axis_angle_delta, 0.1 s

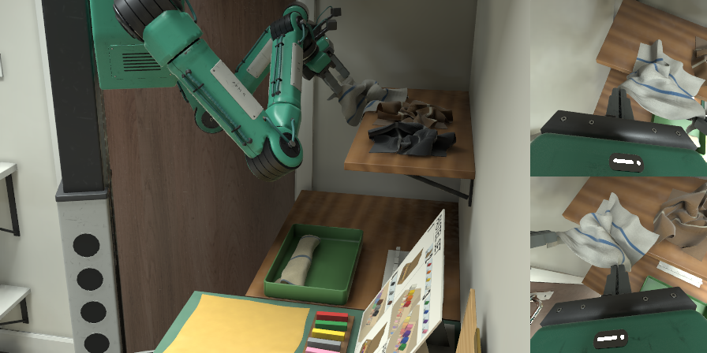R 532 17 1193, 63 17 -76, 26 -97 0, 2. L 593 177 1196, 64 -13 -75, -20 -98 0, 2. Base. Camera 113 -1744 1629, 12 93 -35, 99 -13 -1

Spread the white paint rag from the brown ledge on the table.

right position: -0.1 0.0 -0.6; rotation: -0.56 0.64 -0.52 0.7; gripper: 0.0
left position: -0.1 0.1 -0.6; rotation: 0.40 0.90 0.16 0.5; gripper: 0.0
base: 0.0 0.0 0.0
